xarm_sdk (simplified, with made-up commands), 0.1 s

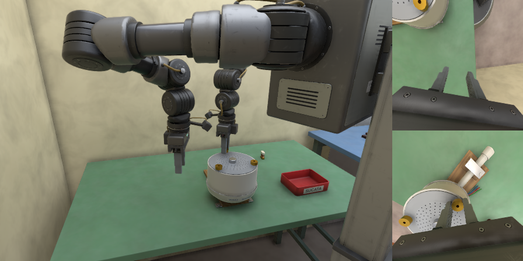R 416 24 180, 0 0 -100, 47 -88 0, 25. L 347 298 227, 0 0 -100, -69 72 0, 42. Base. Camera -210 676 596, 73 -58 -35, -62 -78 0
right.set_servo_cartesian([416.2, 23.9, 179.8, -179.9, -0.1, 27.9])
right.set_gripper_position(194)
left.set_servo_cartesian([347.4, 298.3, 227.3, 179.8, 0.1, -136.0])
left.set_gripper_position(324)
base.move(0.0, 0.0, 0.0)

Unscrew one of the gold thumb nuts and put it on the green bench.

right.set_servo_cartesian([415.4, 24.0, 179.7, -179.9, -0.1, 57.9])
right.set_gripper_position(0)
left.set_servo_cartesian([346.9, 298.2, 227.3, 179.8, 0.1, -136.0])
